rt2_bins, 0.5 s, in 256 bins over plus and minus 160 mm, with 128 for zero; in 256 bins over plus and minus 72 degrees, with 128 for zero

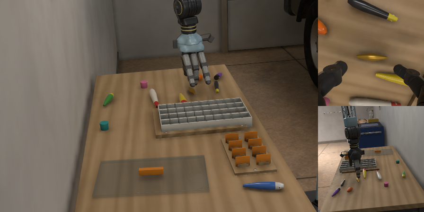R 417 -414 74, 0 0 -100, 22 97 0, 88, tips 0 -57 176, 30 124 157, 0 54 178, -30 123 159. Camera 1319 1208 723, -39 -84 -38, -89 45 -7

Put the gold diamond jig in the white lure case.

0 129 130 96 128 128 128 108 128 128 128 128 128 128 128 128 128 128 128 128
